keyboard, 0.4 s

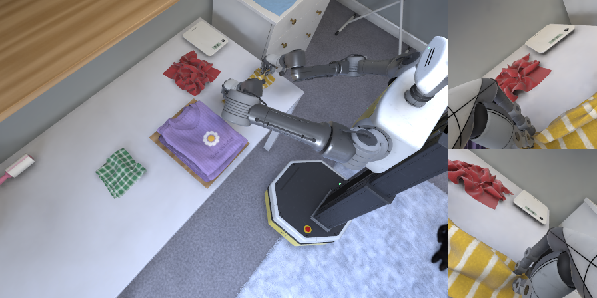R 325 1199 986, -5 100 3, -73 -6 68, 0, tips 18 47 131, 26 59 136, 5 56 134, -11 52 131. L 134 1181 819, -4 100 4, 73 6 -68, 0, tips 17 -41 136, 26 -52 135, 9 -52 136, -12 -51 132. Base. Camera 1250, 8 91 40, 100 -9 0

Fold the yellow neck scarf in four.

R> d2 f6 s3 l1 L> d6 f11 s7 k1 l1
